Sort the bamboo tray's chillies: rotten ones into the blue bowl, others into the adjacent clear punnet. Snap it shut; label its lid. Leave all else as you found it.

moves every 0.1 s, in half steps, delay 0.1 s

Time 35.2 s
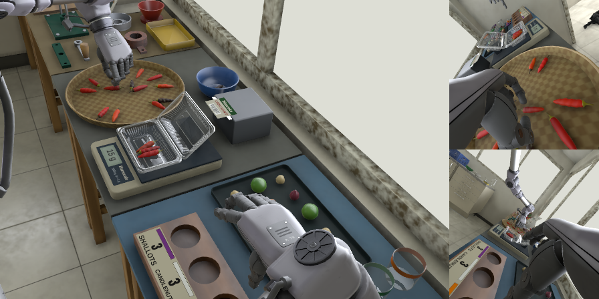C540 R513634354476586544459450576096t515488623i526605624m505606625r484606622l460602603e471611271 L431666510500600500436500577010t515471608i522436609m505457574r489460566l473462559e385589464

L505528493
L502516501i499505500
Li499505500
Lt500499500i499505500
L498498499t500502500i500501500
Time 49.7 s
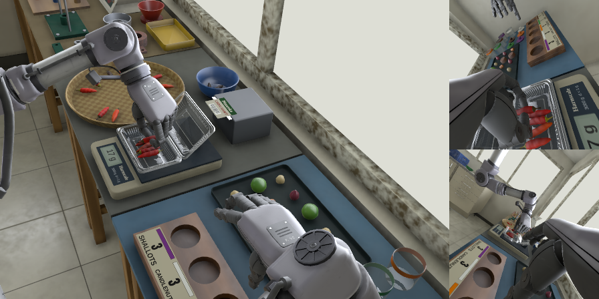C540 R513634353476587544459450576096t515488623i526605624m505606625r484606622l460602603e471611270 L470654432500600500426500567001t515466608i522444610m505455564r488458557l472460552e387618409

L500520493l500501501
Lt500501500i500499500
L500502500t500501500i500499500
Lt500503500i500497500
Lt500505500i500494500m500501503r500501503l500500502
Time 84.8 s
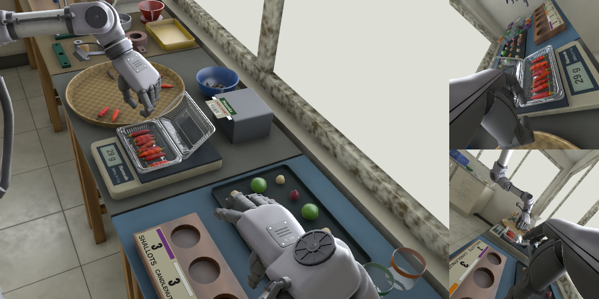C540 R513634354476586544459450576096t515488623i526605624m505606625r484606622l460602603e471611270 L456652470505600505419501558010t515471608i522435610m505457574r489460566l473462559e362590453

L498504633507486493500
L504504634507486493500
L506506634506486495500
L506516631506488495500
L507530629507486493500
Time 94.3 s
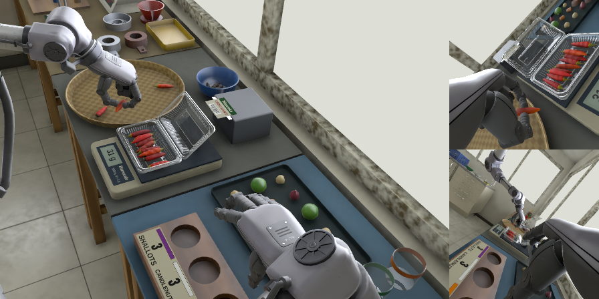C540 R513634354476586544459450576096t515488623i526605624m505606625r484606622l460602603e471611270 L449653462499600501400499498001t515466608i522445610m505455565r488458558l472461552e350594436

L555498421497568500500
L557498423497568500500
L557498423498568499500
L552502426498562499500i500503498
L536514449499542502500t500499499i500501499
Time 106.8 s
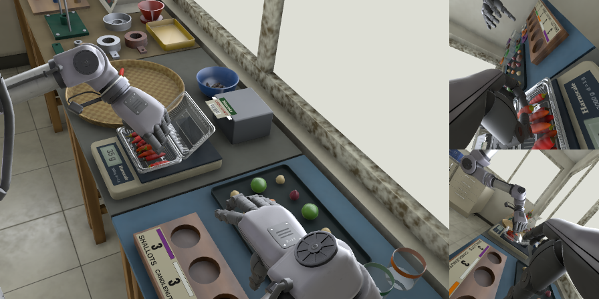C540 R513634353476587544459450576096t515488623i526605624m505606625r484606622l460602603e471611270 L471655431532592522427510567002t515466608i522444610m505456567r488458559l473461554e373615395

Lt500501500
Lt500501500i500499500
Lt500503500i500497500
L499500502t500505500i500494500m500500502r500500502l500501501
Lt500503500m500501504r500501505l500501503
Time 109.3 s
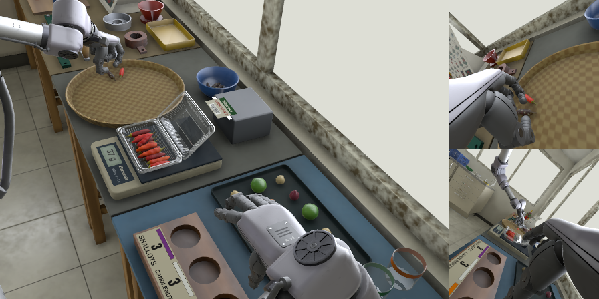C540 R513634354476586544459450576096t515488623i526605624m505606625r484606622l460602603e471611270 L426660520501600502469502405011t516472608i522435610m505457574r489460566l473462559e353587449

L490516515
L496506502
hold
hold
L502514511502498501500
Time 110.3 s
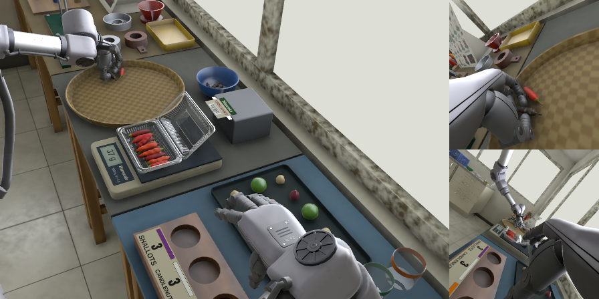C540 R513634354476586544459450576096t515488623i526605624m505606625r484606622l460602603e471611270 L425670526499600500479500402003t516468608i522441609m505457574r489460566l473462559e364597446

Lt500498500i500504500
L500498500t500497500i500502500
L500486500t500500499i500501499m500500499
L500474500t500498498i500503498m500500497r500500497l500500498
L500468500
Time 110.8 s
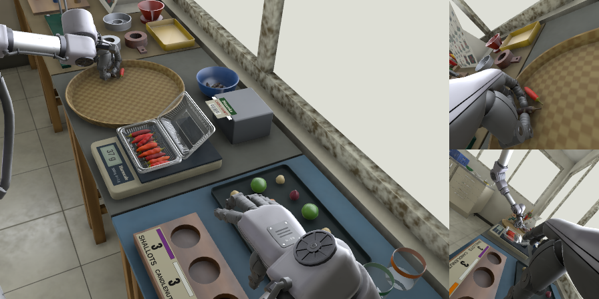C540 R513634354476586544459450576096t515488623i526605624m505606625r484606622l460602603e471611270 L425667526499600500479500402002t516467608i522444609m505457573r489460565l473462559e363596447

L500470500t501496499i500504499m500500497r500500497l500500497
L500482500m500500497r500500497
Lm500500497l500500498
Lt500496499i499504498m500500497r500500497l500500498
Lm500500497r500499497l500500498
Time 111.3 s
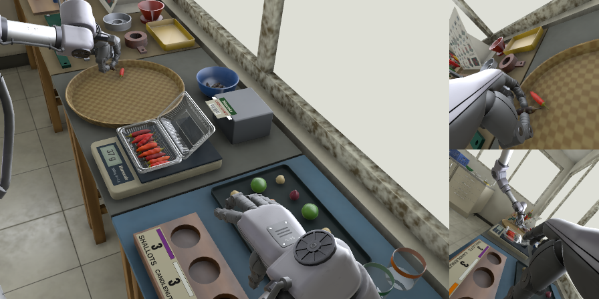C540 R513634354476586544459450576096t515488623i526605624m505606625r484606622l460602603e471611270 L425663526499600500479500402001t516466608i522445610m505457568r489460560l473462555e360592449

L503496500m500500497l500499498
L513476499
L529456496t501496498m500499498r500499499l500499499
L565452491
L600460487
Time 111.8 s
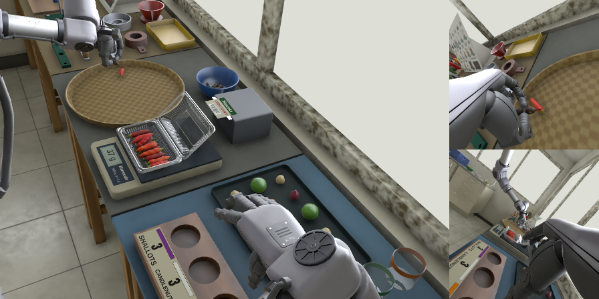C540 R512634354476586544459450576096t515488623i526605624m505606625r484606622l460602603e471611270 L432655525499600500479500402001t515466608i522445609m505456565r488458558l473461553e363593450

L621478480501500498500
L629492480
L626498481
L627498482
L627500482
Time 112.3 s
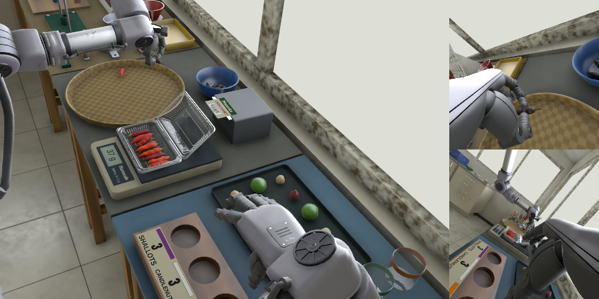C540 R513634354476587544459450576096t515488623i526605624m505606625r484606622l460602603e471611270 L465652520500600501479501402001t515466608i522445609m505456564r488458557l473461553e398609441

L629500480
L625498482
L622502483
L601518485
L574534488t501497499l500499499
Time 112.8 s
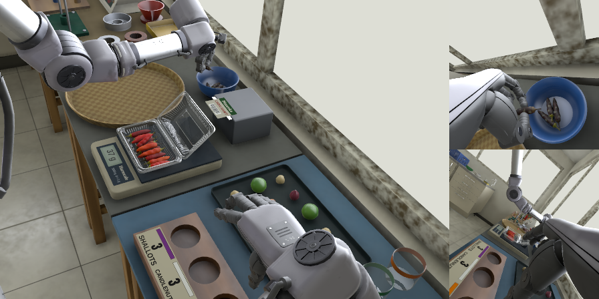C540 R513634354476587544459450576096t515488623i526605624m505606625r484606622l460602603e471611270 L496653516500600501478501402001t515466608i522445609m505456564r488458557l473461553e427606436

L539546493t500499500i500501500l500499500
L511546498t500501500i500499500l500501500
L497530500500502497500l500501501
Lt500501500i500499500
L496502502500500500500t500501500i500499500
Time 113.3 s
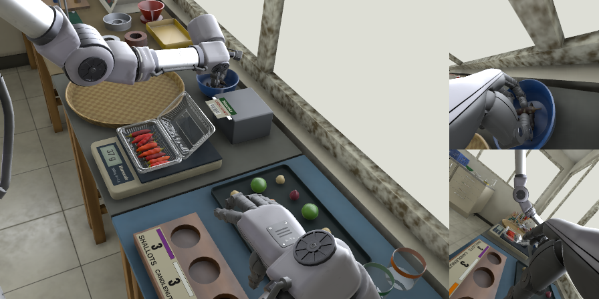C540 R513634354476586544459450576096t515488623i526605624m505606625r484606622l460602603e471611270 L503662515501600500477500403003t515467608i522443610m505456564r488458557l473461553e438602435

Lt500503500i500497500
Lt500505500i500494500m500501503r500501502l500500502
Lt500503500m500501506r500501505l500501504
Lt500501500m500501507r500502506l500501505
L499484502i500498500m500500506r500501505
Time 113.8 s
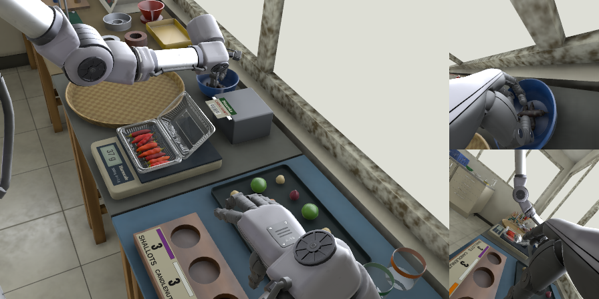C540 R513634354476586544459450576096t515488623i526605624m505606625r484606622l460602603e471611270 L503662515500600500478500403009t515471608i522437610m505457570r489460562l473462557e438602435

L497456500r500500504l500500502
L471446507500508500500m500500502l500500501
L425460516500524500500m500500501l500500501
L389480522500538500500
L374496524500544500500
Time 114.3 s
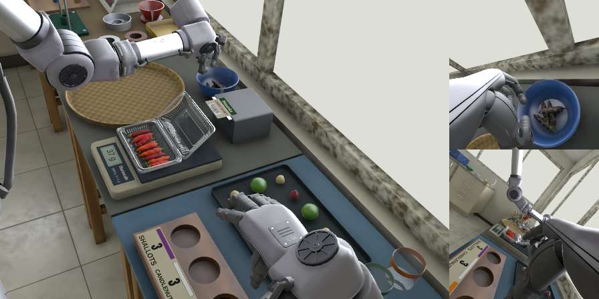C540 R513634354476586544459450576096t515488623i526605624m505606625r484606622l460602603e471611270 L489652518500600501463501407010t515471608i522436610m505457574r489460566l473462559e420608438

L370502526499548502500
L371504527499548502500
L371506527498548499500
L367508526498550499500
L372516525498548499500
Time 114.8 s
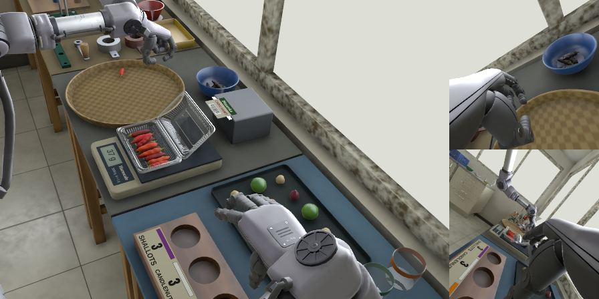C540 R513634354476586544459450576096t515488623i526605624m505606625r484606622l460602603e471611270 L454654524500600501426500433010t515471608i522436610m505457574r489460566l473462559e375597453

L378530527498548499500
L395540524498542499500
L423538519500530500500
L456528511500518500500
L483514503500508500500
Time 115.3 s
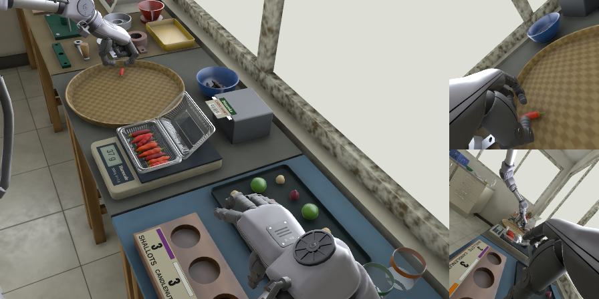C540 R513634354476586544459450576096t515488623i526605624m505606625r484606622l460602603e471611270 L430662529500600501408501461010t515471608i522436610m505457574r489460566l473462559e363581462

hold
hold
hold
L509514504497502500500
L520530507t501498500i500502499
L518534505t500495500i499505499
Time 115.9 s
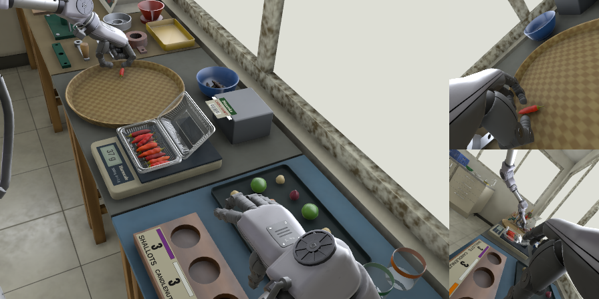C540 R513634354476586544459450576096t515488623i526605624m505606625r484606622l460602603e471611270 L431665530500600500407500463009t515471608i522436610m505457574r489460566l473462559e367585461

L507528500
L497516500t500497500i500504500
Lt500498500i499504500
Lt500498500i499504500
L500498500t500497500i499505500
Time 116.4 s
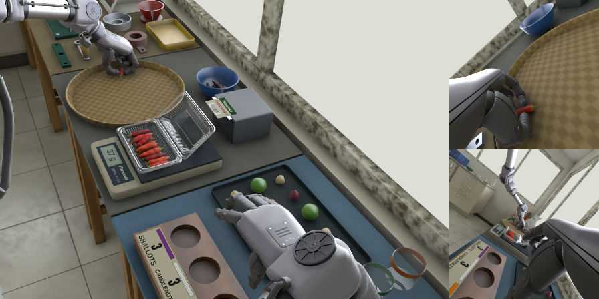C540 R513634354476586544459450576096t515488623i526605624m505606625r484606622l460602603e471611270 L432670530500600499407500463001t515466608i522443609m505457574r489460566l473462559e371588460

L500486500t501500499i500501499
L500474500t501497498i500502498m500500497r500500497l500500498
L500468500
L500470500t501495498i500504498m500500497r500500497l500500497
L500482500m500500497r500500497
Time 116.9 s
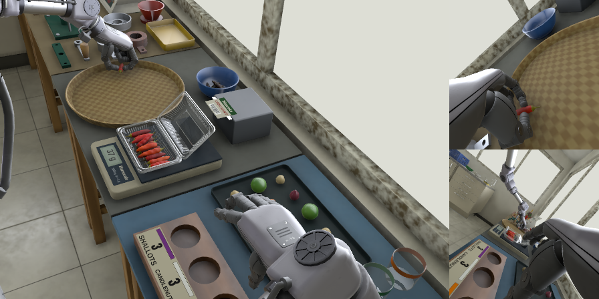C540 R513634354476586544459450576096t515488623i526605624m505606625r484606622l460602603e471611270 L432664530500600500407500463000t516465608i522444609m505457571r489459563l473462558e366584461

L500494500m500500497l500500498
Lt500496499m500500497r500500497l500500498
Lm500500497r500499497l500500498
L501496498500502500500
L504476488500510500500m500499498r500499498l500499498
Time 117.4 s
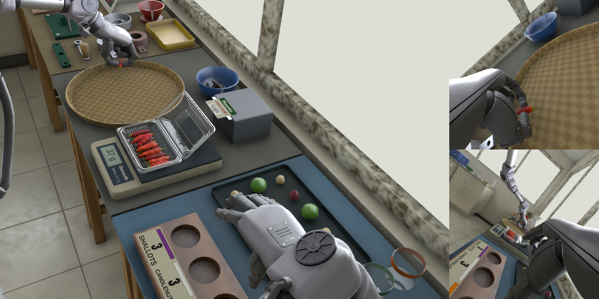C540 R513634354476586544459450576096t515488623i526605624m505606625r484606622l460602603e471611270 L432663530500600500407500463000t515465608i522444609m505457567r488459559l473462554e366583462

L510456472500520500500
L520454441500532500500
L531462407500542500500
L540478384497546500500
L543492376497546500500
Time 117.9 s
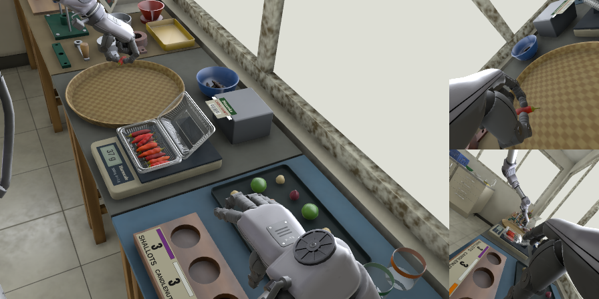C540 R513634354476586544459450576096t515488623i526605624m505606625r484606622l460602603e471611270 L438653515500600501401500489000t515465608i522444609m505456565r488458557l473461553e357571465

L543498376498546499500
L543500372498546499500
L541500375498544499500
L544498375498546499500
L543498376498546499500
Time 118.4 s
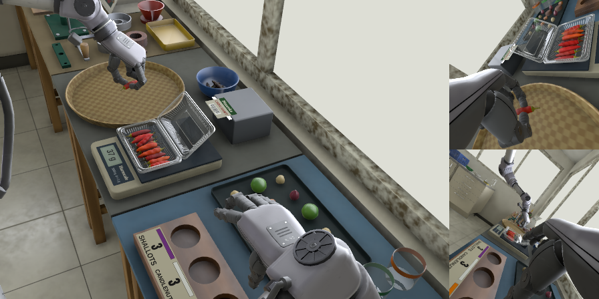C540 R513634354476586544459450576096t515488623i526605624m505606625r484606622l460602603e471611270 L448653484500600500404500527000t515465608i522444609m505456565r488458557l473461553e356579459

L543500379497544500500
L542500381499544502500
L540500391500540500500t501497499i500503499m500500499l500499500
L527514423498528499500t500499500i500501500m500500499
L512528465499514502500t500501500i500499500m500500501l500501500
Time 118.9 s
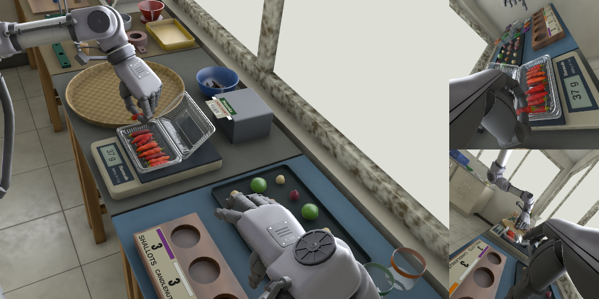C540 R513634354476587544459450576096t515488623i526605624m505606625r484606622l460602603e471611270 L460653450500600500424500565000t515465608i522444609m505456565r488458557l472461553e371608433

L501520491499504502500m500500501l500501500
Li500499499
L500502500t500501500i500499500
Lt500503500i500497500
Lt500505500i500496500
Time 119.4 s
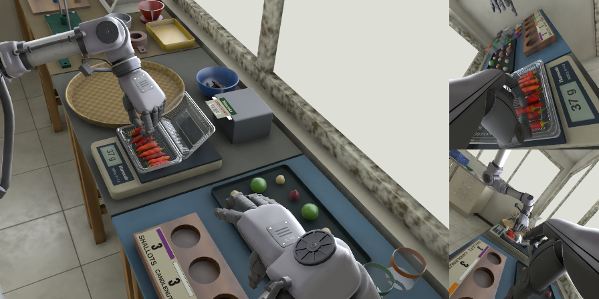C540 R513634354476586544459450576096t515488623i526605624m505606625r484606622l460602603e471611270 L461656447500600499427500568002t515466608i522442609m505456565r488458557l473462553e373610430

Lt500503500i500496500m500500502r500501502l500500502
Lm500501505r500501505l500501504
Lt501500500m500500506r500501506l500501505
R500494500 L500494500i500499500m500500505r500501506l500500504
R500482500e500482500 L500482500m500500504l500500503e500482500
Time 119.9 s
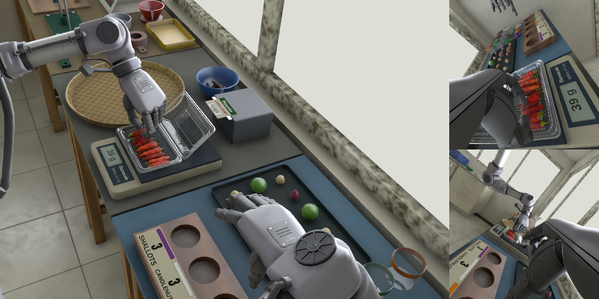C540 R513634354476586544459450576096t515488623i526605624m505606625r484606622l460602603e471611270 L461656447500600499426500568008t515470608i522438609m505456571r489460563l473463557e373609430

R500466500e499464502 L500466500e500464497
R500454500e500454500 L500454500r500500501e500454500
R500446500e503454495 L500446500e497452505
R500452500e502458497 L500452500e498456503
R500458500e501460498 L500458500e499458502
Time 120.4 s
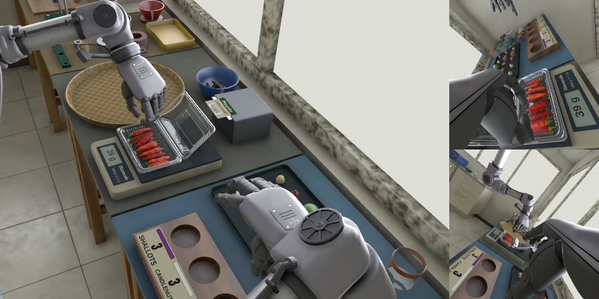C540 R513622354476586544459450576096t515488623i526605624m505606625r484606622l460602603e472600270 L461645447500600500427500568008t515470608i522437609m505456574r489460566l473462559e373598431

R500460500e500460500 L500460500e500460500
R500460500e500460500 L500460500e500460500
R500462500e500460500 L500462500e501460498
R500462500e499460502 L500462500e501460498
R500472500e497462505 L500472500e503464492
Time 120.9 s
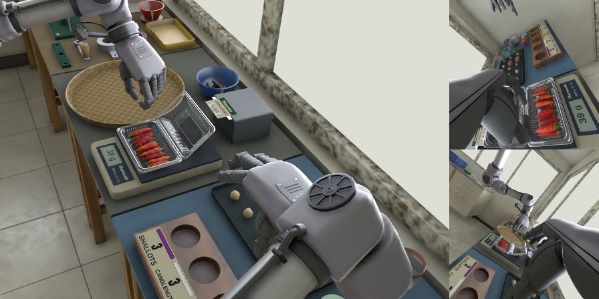C540 R513611354476586544459450576096t515488623i526605624m505606625r484606622l460602603e472589270 L461634447500600499427500568008t515470608i522437609m505456574r489460566l473462559e373587431

R500486500e497476505 L500486500e503478492
hold
R500500500
hold
hold
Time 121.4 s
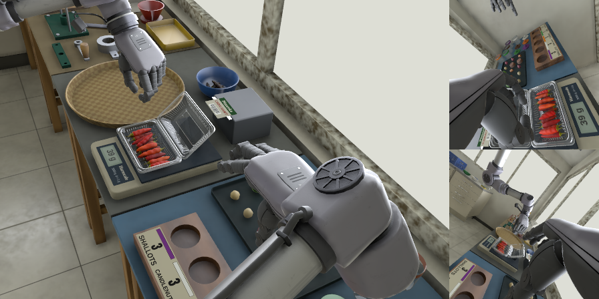C540 R513609354476586544459450576096t515488623i526605624m505606625r484606622l460602603e471586270 L461631447500600499426500568008t515470608i522437609m505456574r489460566l473462559e373584430

hold
Lt507496502i501493505m500500504r500500501
Lt530482502i502474510m500495525r500500513l500501504
Lt544464492i506440501m500457550r499483542l500495524
Lt540450477i506436488m500404532r495435550l493463544
Lt514446466i505455482m500399500r492404522l485426528
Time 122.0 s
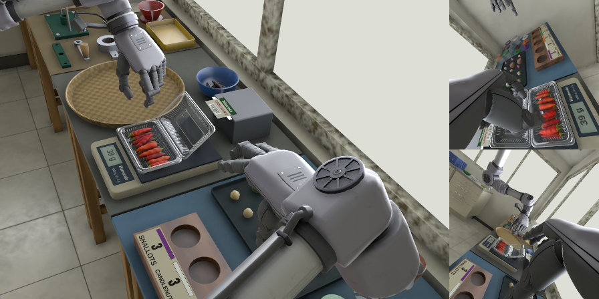C540 R513608354476586544459450576096t515488623i526605624m505606625r484606622l460602603e471586270 L461631447500600499426500568017t555446607i526392618m505435617r489454597l473462576e373584430

Lt494459472m500435477r492414487l484423499
Lt490480486i501492493m500487491r496464484l490456486
Lt492495499i500503504m500503502r499490492l497488492
Lt496512508i497530522m500531517r502515510
Lt491526512i493564528m500579507r506559515l506526513
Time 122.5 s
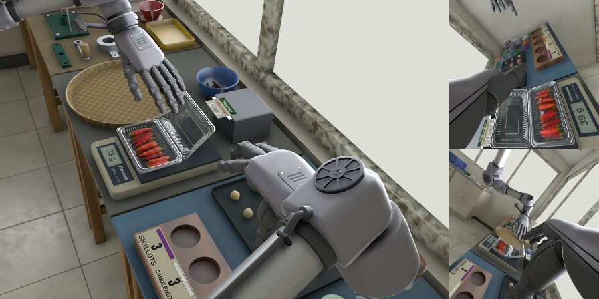C540 R513608354476586544459450576096t515488623i526605624m505606625r484606622l460602603e471586270 L461631447500600499427500568026t558399576i530361602m505354609r481362604l457383590e373584430

Lt480539509i492581516m500592474r508592487l514566503
Lt468545498i494557503m500567454r506577454l515573474
Lt475532495r502537451l509548459
Lt485518494i499507498m500505486r500507473
Lt492506495i500498501m500501493r500500492
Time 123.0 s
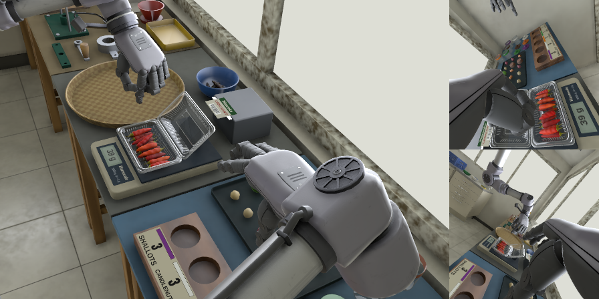C540 R513608354476586544459450576096t515488623i526605624m505606625r484606622l460602603e471586270 L461631447500600499426500568000t531450587i520458623m505456580r489460571l473462568e373584430

Lt493504495i501493503m500500495r500500497l500500495
Rt511507502i501505498m500502500 Lt494504496l500500496
Rt543533499i502515493m500510498r499506498l500501499 Lt494504495i501490504
Rt559563483i503530481m500524494r499515495l499506496 Lt494504496
Rt544584463i503529479m500538483r497528485l497514490 Lt494504495i501490504
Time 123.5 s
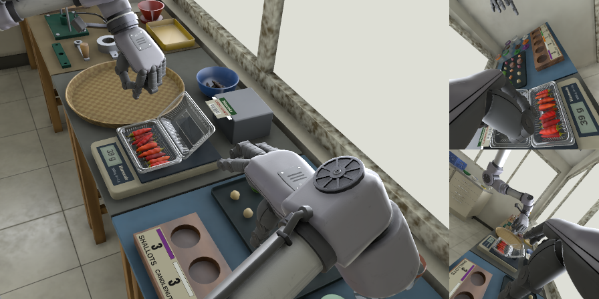C540 R513608354476586544459450576094t545506625i527616620m505613624r484610621l460602603e471586270 L461631447500600499427500568000t530454586i520461621m505456575r489460566l473463559e373584430

Rt500585453i503523479m500534480r497529480l496517486 Lt494504496
Rt483554468i501510489m500516488r498520484l497514487 Lt495504496i501488505
Rt483523487i500503496m500508492r499507494 Lt495504496
Rt490506499i500500501m500499501
Rt493496507i499492507m500467519r502484511l500500499 Lt498500498i500499500
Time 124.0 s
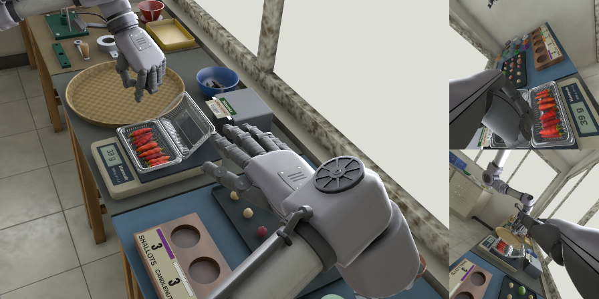C540 R513608354476586544459450576031t562600577i530640601m505651604r480641601l457618590e471586270 L461631447500600499427500568000t526458582i521451625m505456574r489460566l473463559e373584430

Rt488489514i498485513m500411512r507432518l507467515 Lt498499498i500501500
Rt482482515i498479516m500396468r509401484l515428500 Lt497499499
Rt480485511i498483511m500431440r506421448l515424467 Li500501500
Rt485491504i499489506m500478450r502465442l508455452 Lt498499499
Rt491494501i499491504
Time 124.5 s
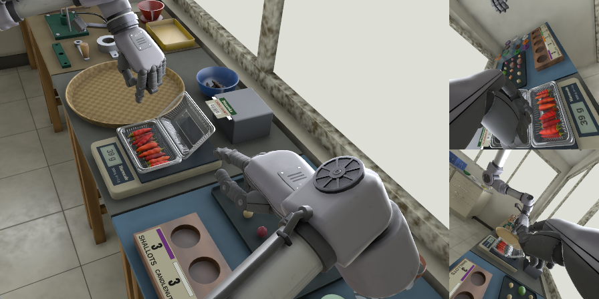C540 R513608354476586544459450576000t542585593i527620617m505541585r489541591l472547591e471586270 L461631447500600499427500568000t522458581i521451625m505456574r489460566l473463559e373584430

Rt497496501m500500494
Rt498497501m500500498r500500497l500500495 Lt500499500i500501500
Ri500498501l500501496 B500506500
B501518500
B501532500
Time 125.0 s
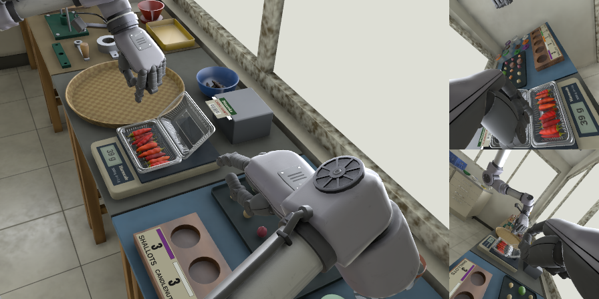C540 R513608354476587544459450576000t533578594i526610621m505540564r489537559l473536555e470586273 L460631448500600499427500568000t521456581i520453625m505456574r489460566l473463559e372584433

B501545500
B501554500
B502558500
B502559500
B502557500
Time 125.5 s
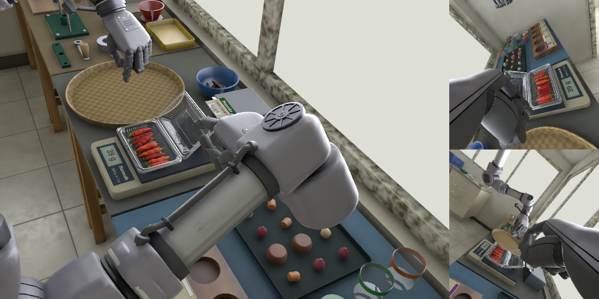C540 R500608379476586544459450576000t533578594i526610622m505540564r489537559l473536554e457586299 L448631473500600500427500568000t521456581i520453625m505456574r489460566l473463559e359584458

B501552500
B501543500
B501530500
B501514500
hold
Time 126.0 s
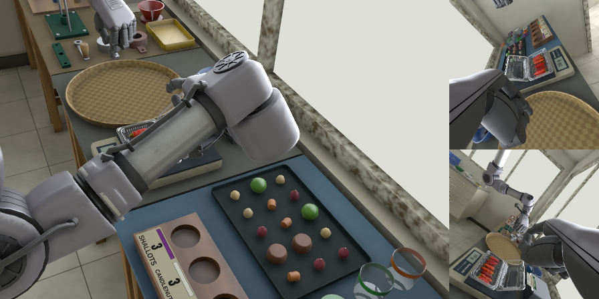C540 R490609400476586544459450576000t533578594i526610622m505540564r489537559l473536554e448586317 L437631494500600500426500568000t521456581i520453625m505457574r489460566l473463559e350584476

hold
hold
hold
hold
hold
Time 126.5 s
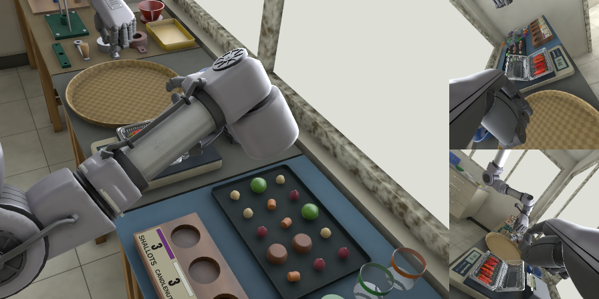C540 R490608400476586544459450576000t533578594i526610622m505540564r489537559l473536554e448586316 L438631493500600499426500568000t521456581i520453625m505457574r489460566l473463559e350584476

hold
R497504500 L504500498
R483526503500504500500 L522500486495504497500
R468552504502508501500 L542502471490508493500
R452576506502510501500 L568502455484512489500
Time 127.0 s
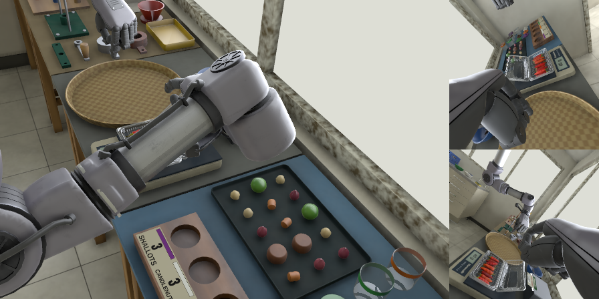C540 R488612400477586545461450577000t533578594i526610622m505540564r489537559l473536554e443587317 L441631491502600497428503569000t521456581i520453625m505457574r489460566l473463559e356587473

R444590507502512501500 L590502441479516485500
R440598509503514500500 L603502433477518484500
R441596508501512498500 L601504432478516482500
R439596506500512500500 L603504433478516482500
R440596509502514501500 L603504433477518484500
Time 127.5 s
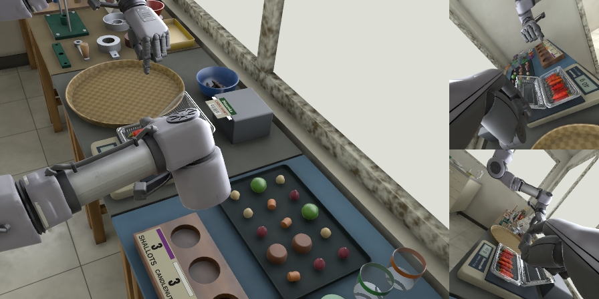C540 R472637402481585549470448580000t533578594i526610622m505540564r489537559l473536554e421590324 L466632474514596477441527576000t521456581i520453625m505457574r489460566l473463559e384592461

R452590513502512501500 L606502433477518484500
R466582518500508500500 L605504434478518482500
R482566522 L604506439478518482500
R492552521 L599512442478516482500
R500528514 L571534454484510489500
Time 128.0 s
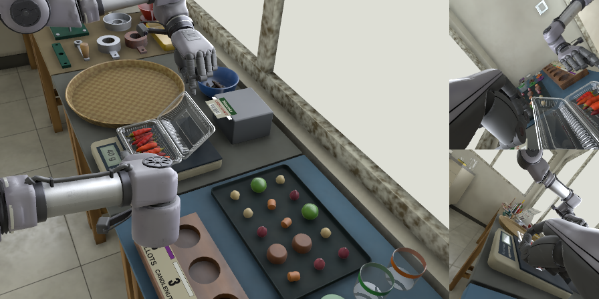C540 R462659407484585551476447581000t533578594i526610622m505540564r489537559l473536554e416592334 L495633455522586453461551576000t521456581i520453625m505457574r489460566l473463559e414585459

L537558472492506494500
L509568487
L500558497
L496536502
hold
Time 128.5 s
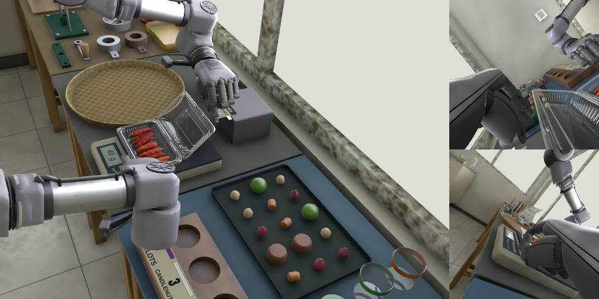C540 R462661408485585551476447581000t533578594i526610622m505540564r489537559l473536554e417592335 L503647449524582447466558575000t521456581i520453625m505457574r489460566l473463559e429573466

L497504500
hold
R502502501 L498500499
R504506501501502498500 L492500494
R506510502 L481500489
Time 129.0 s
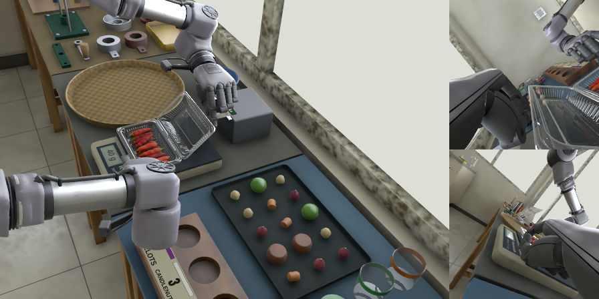C540 R463662408485585551476447581000t533578594i526610622m505540564r489537559l473536554e417592335 L502647449524582448466557575000t521456581i520453625m505457574r489460566l473463559e427575465

R506514502 L476496486
R508514503 L479488488
R506508502 L482478490
L481470489
L471466485
